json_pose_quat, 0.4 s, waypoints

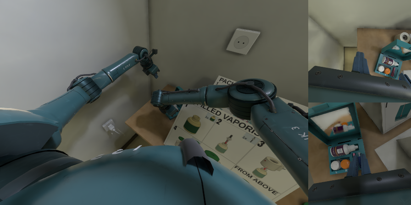R 505 21 66, 43 -37 -82, -66 -75 -1, 9. L 675 184 166, 42 -27 -86, -56 -83 -1, 0. Base. Head 17 49. Camera 104 23 579, 63 19 -75, 29 -96 0
{"right": {"position": [0.505, 0.021, 0.066], "rotation": [0.103, 0.892, -0.339, 0.282], "gripper": 0.009}, "left": {"position": [0.675, 0.184, 0.166], "rotation": [0.071, 0.923, -0.283, 0.251], "gripper": 0.000}, "base": [0.000, 0.000, 0.000], "head": [0.297, 0.854]}

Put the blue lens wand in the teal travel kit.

{"right": {"position": [0.507, 0.021, 0.045], "rotation": [0.112, 0.891, -0.341, 0.278], "gripper": 0.006}, "left": {"position": [0.674, 0.184, 0.166]}, "head": [0.296, 0.853]}
